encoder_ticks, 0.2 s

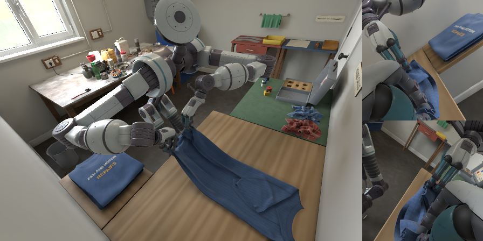R joints -20 65 59 132 120 -87 -67, 355 -407 166, 3 8 -100, -2 100 8, 0, tips 21 53 151, 26 71 155, 6 67 153. L joints 115 18 -89 137 62 -58 36, 342 -214 164, 1 -8 -100, -1 100 -8, 0, tips 24 -52 150, 30 -73 154, 6 -70 153. Torso joints 396. Base. Camera 779 -790 797, -50 59 -63, 80 60 -8
1824,2791,2714,3551,3415,1054,1291,0,21,53,151,26,71,155,6,67,153,3353,2248,1036,3608,2758,1386,2453,0,24,-52,150,30,-73,154,6,-70,153,396,0,0,2048

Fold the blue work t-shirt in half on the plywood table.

1844,2833,2717,3530,3439,1059,1310,0,25,77,140,29,48,145,7,60,149,3377,2262,1060,3588,2817,1396,2416,0,24,-73,141,29,-53,146,7,-62,150,395,0,0,2048
